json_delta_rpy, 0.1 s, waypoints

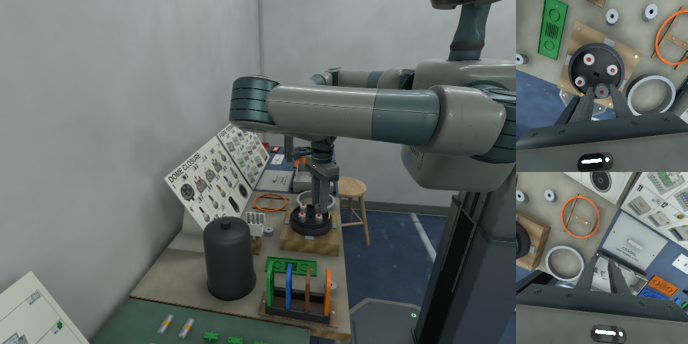R 505 -303 168, 0 0 -100, 34 -94 0, 30. L 366 -30 105, -1 0 -100, 53 -85 -1, 38. Base. Camera 373 785 601, 22 -88 -41, -97 -22 -4

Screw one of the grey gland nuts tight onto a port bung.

{"right": {"position": {"x": -0.3, "y": 0.0, "z": 0.0}, "rotation": {"roll": -0.3, "pitch": -0.1, "yaw": -0.4}}, "left": {"position": {"x": 0.0, "y": -0.2, "z": -0.5}, "rotation": {"roll": -0.2, "pitch": -0.5, "yaw": 33.5}}}
